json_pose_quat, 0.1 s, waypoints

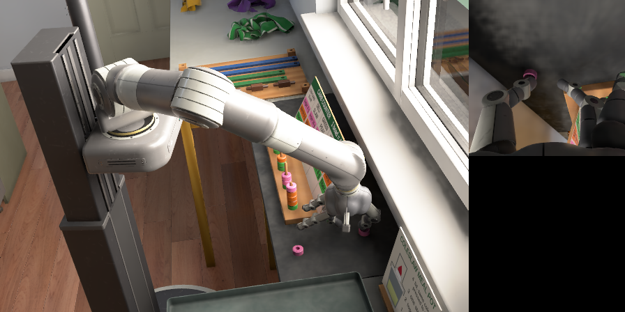R 605 -45 37, 6 34 -94, -99 16 -1, 40, tips 0 -33 176, 30 125 156, 0 31 178, -30 119 162. Camera 531 -1227 1083, -14 81 -56, 99 10 -11
{"arm": {"position": [0.605, -0.045, 0.037], "rotation": [0.137, -0.637, 0.751, 0.111], "gripper": 0.040, "thumb": [0.000, -0.033, 0.176], "index": [0.030, 0.125, 0.156], "middle": [0.000, 0.031, 0.178], "ring": [-0.030, 0.119, 0.162]}}

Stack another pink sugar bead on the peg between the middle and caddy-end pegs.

{"arm": {"position": [0.592, -0.063, 0.035], "rotation": [0.133, -0.636, 0.752, 0.114], "thumb": [0.000, -0.032, 0.176], "index": [0.030, 0.126, 0.156], "ring": [-0.030, 0.124, 0.157]}}
